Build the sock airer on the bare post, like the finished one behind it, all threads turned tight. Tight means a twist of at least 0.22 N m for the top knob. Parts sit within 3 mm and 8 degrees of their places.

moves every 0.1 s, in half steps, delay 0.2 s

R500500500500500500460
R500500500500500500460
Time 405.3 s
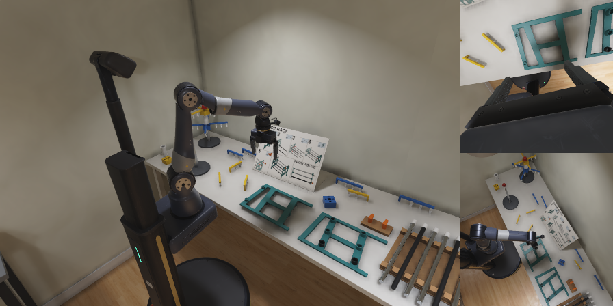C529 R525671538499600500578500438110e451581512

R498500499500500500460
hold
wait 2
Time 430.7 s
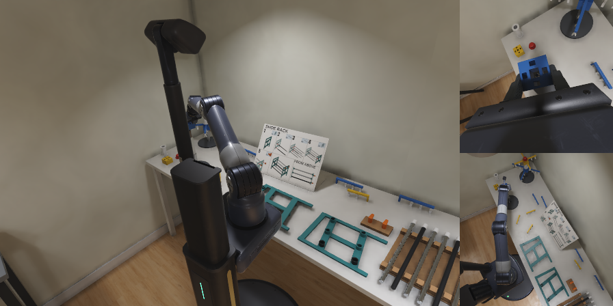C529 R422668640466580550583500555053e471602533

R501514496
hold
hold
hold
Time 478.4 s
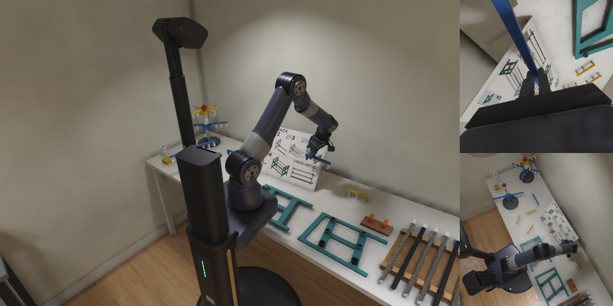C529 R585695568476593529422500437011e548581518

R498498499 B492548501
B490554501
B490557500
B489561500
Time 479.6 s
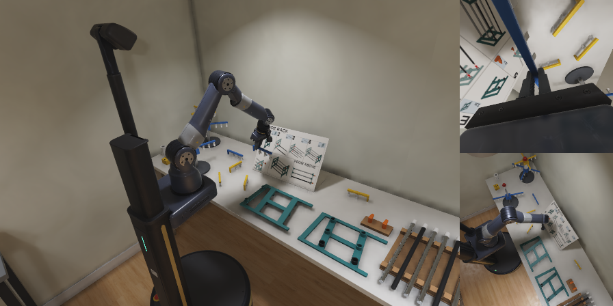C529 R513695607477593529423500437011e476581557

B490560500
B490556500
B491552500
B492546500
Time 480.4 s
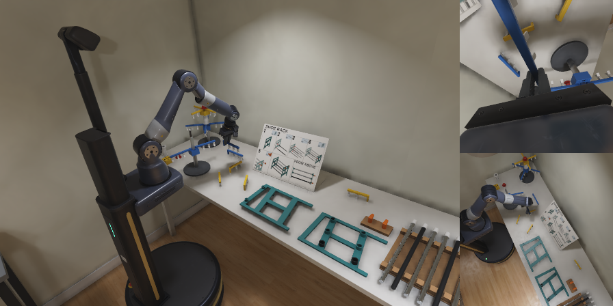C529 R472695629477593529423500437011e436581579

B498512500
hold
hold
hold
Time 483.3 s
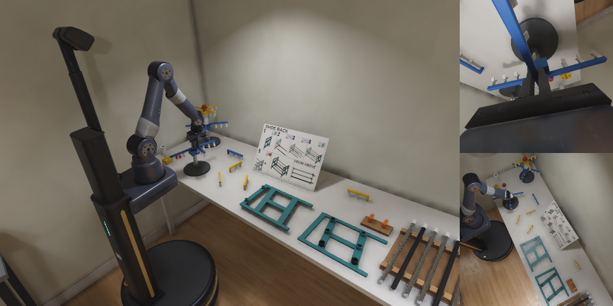C529 R428699629480593530417500445011e412570582

R501530498
R501528498
R501518498
hold
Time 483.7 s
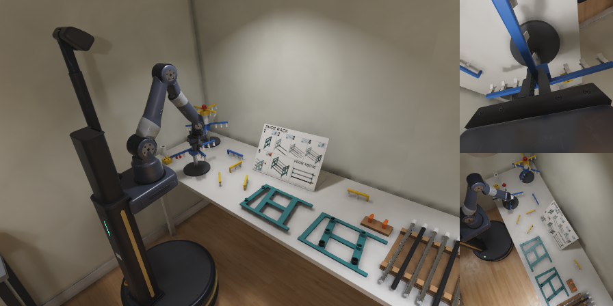C529 R428705629480593530417500445011e415574586

R500500500500502500500
hold
R500500500500500500500
hold
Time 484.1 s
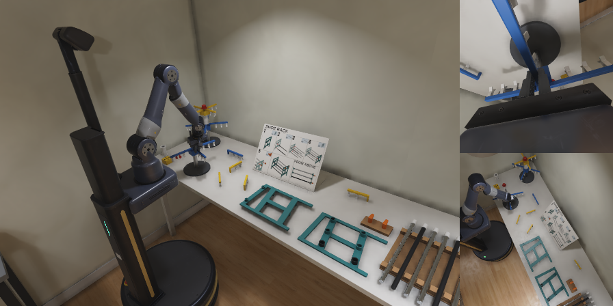C529 R428706629479593531416499445011e416574586

R501500498500500500514
hold
hold
hold
R501496498
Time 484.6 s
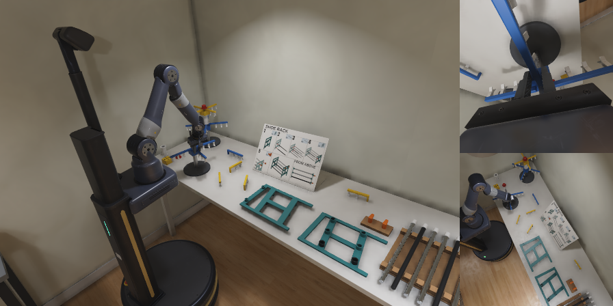C529 R428706629479593531416499445025e416574586

R505478493
R513460488500500500509
R538452490500498500500
R563456501500496500500
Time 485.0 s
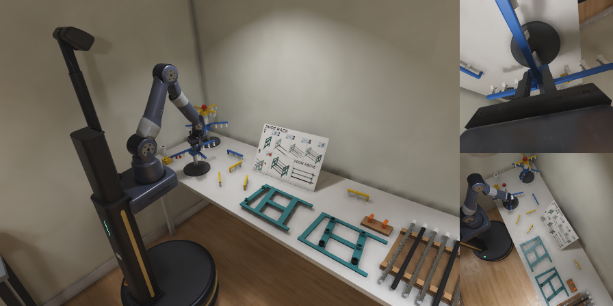C529 R429701628479593531416499445027e414572583

R580486520500494500500
R587516537500492500500
R586532552500492500500
R579532558500492500500
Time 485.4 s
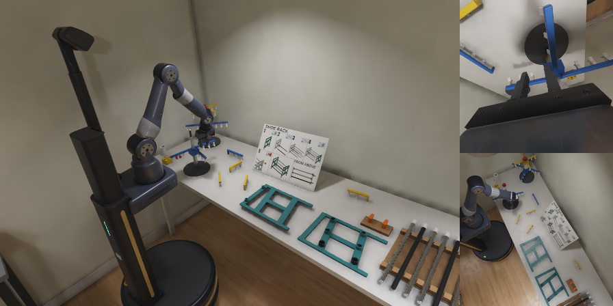C529 R445698632478593530419499441034e421575583

R573532562501492498500
R569530569503492499500
R561530575503492499500
R555530577501492498500
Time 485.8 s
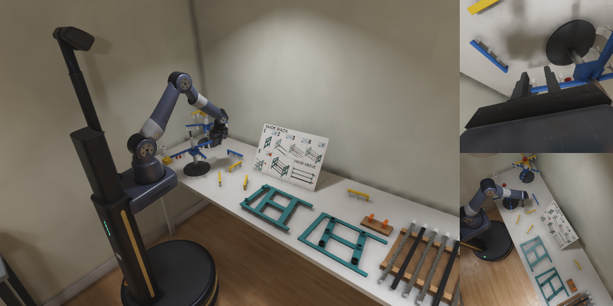C529 R462705646476593528423499436034e432589592

R551530584501492498500
R545530588503492499500
R538536585503492499500
R528544576503494499500
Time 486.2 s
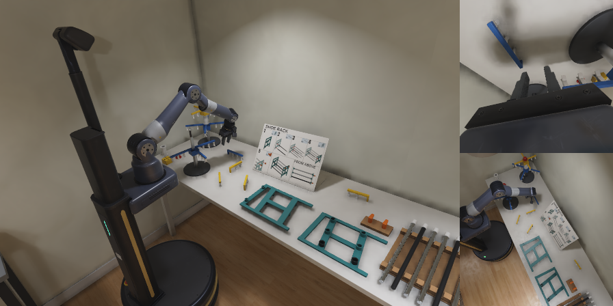C529 R474713665474593527427500431034e439608603

R517546548
R508542520502498501500
R502524505
R500506500501500498500
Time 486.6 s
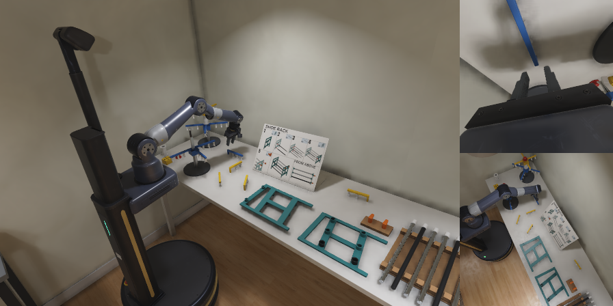C529 R479723676473593526430500429034e442626609

hold
hold
hold
R498514499
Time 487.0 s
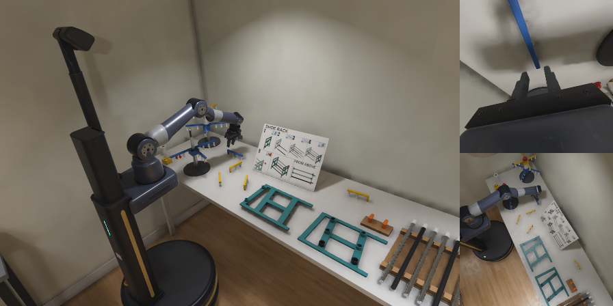C529 R479724676474593526430500429034e442627609

R496532499499500502500
R496546499
R497548497
R497542497
R499532497
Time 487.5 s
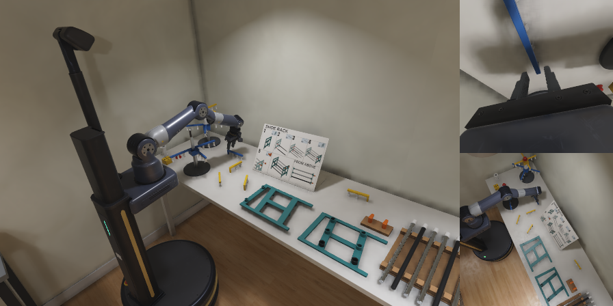C529 R478732676473593526430499429034e443634610

R500516500
hold
hold
R501498498500502500466
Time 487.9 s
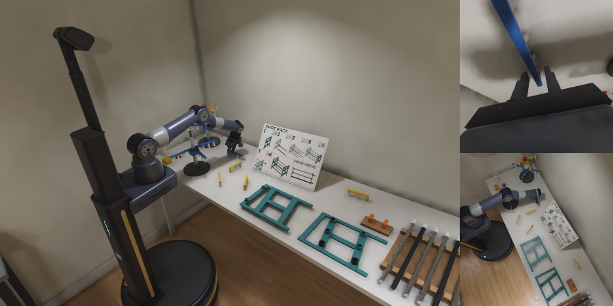C529 R478738676473593526430499429034e443637611

hold
hold
hold
hold
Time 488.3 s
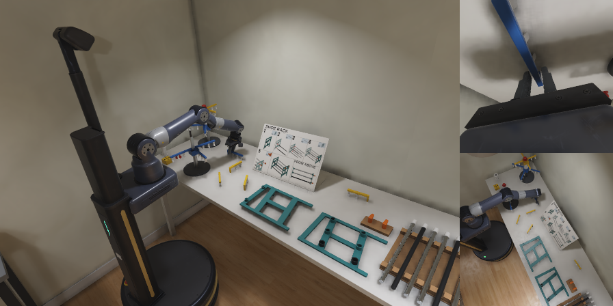C529 R478737676473593526429499429015e443637611

hold
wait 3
R499474497
R496448499500498500500
R490420499499490497500
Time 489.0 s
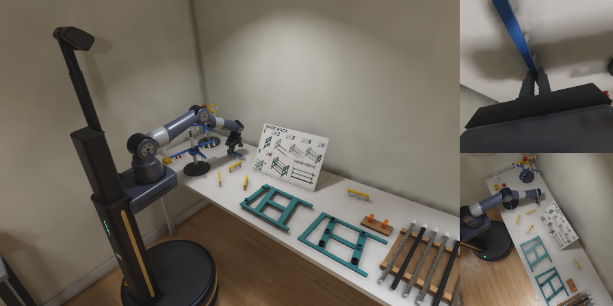C529 R478737676473593526429499429011e443636611

R477406498497478497500
R460406500496458494500
R440420502494440492500
R432434501495430490500
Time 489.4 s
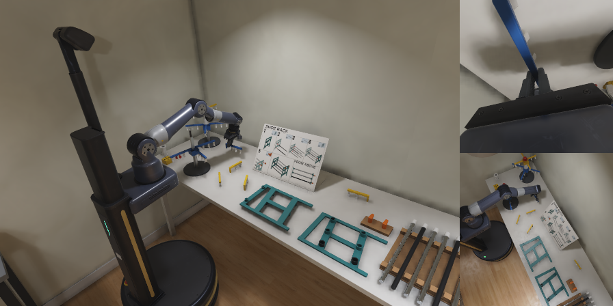C529 R475719676472593522438500421011e439622611

R433442497496426488500
R434448494497424490500
R438452491498426493500
R439458487500428494500
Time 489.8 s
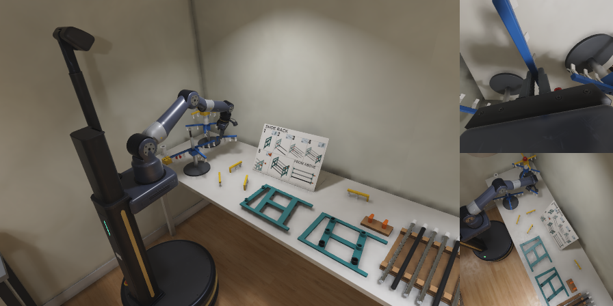C529 R460705676473596504488500401011e428611614

R440462485501428496500
R442464479501426498500
R443468475501426498500
R444472474500426500500
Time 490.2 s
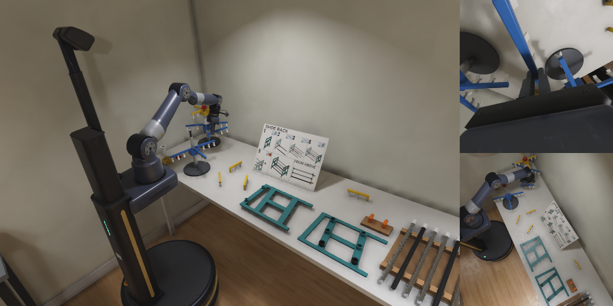C529 R447697674479597490543500410011e418601614

R447478471499426502500
R449482465497426503500
R449484463495426502500
R451486459493426502500
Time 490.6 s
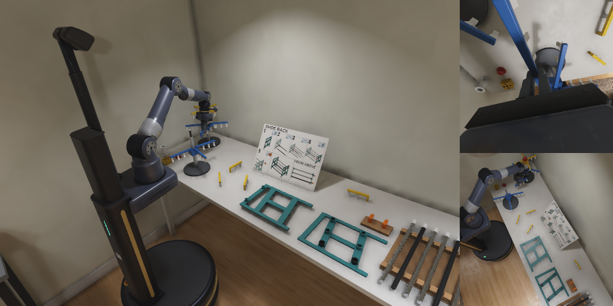C529 R435691668487597480585501448011e409592613

R452490455491426501500
R455494452491426501500
R456498450490426499500
R460502450489430496500
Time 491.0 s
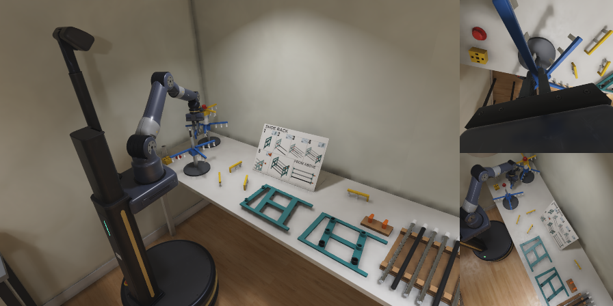C529 R424689659500596471600501503011e399584609

R464510453489434496500
R477524469492458497500
R491534484496480499500
R498524493
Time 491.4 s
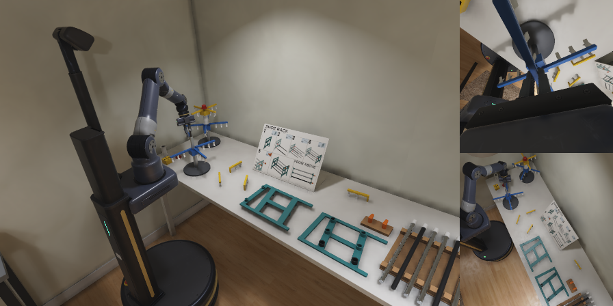C529 R415691649518593468586501551011e391580607

hold
hold
hold
hold
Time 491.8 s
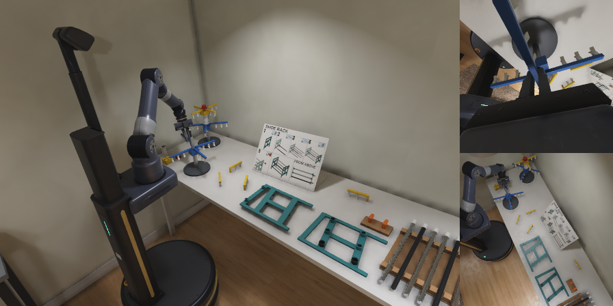C529 R415695648520593468584501555011e391581608

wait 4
R503506497
R506514496
R506518496
R503518497503500499500
R501522498
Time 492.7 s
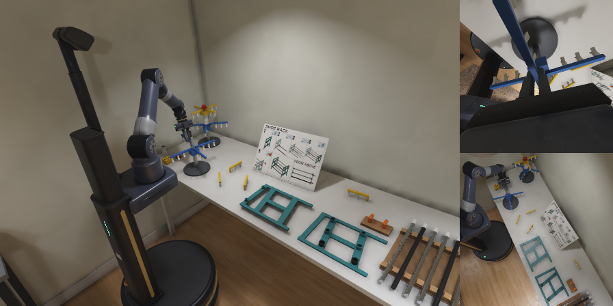C529 R415697648520593468584501555011e392582609

R499526497
R501528498
R501528498
R500518500
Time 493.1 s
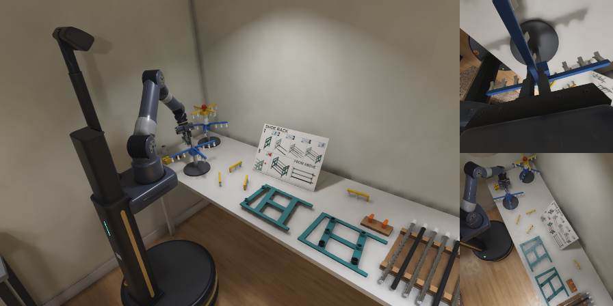C529 R415703648520593469584500555011e392585612

R497504501
hold
hold
R498500499501500503514
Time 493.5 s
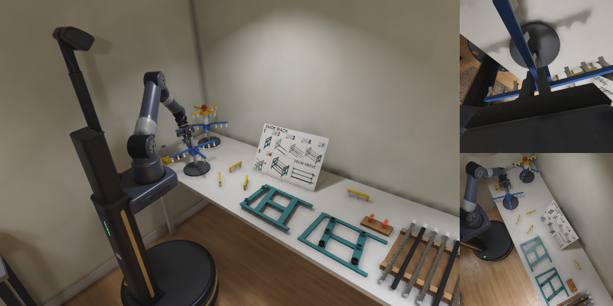C529 R415706648521593468584500555011e392587613

hold
hold
R501498498
R499486502
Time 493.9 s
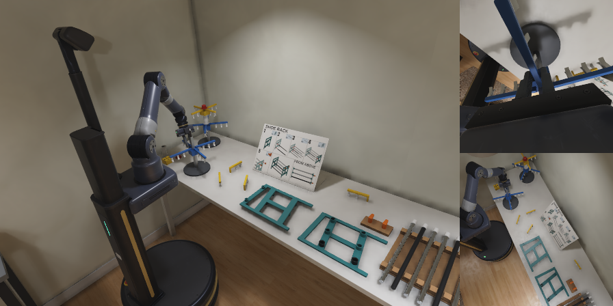C529 R415706649520593469584501555025e392587613

R493468508
R480450520502498501500
R464436536504496501500
R446446551507492505539
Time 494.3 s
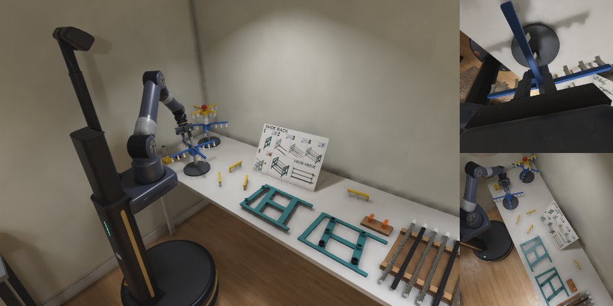C529 R413700651520593469583501555025e390584611

R430472560510490508500
R420496563512488508500
R416506564513486511500
R416512564515486512500
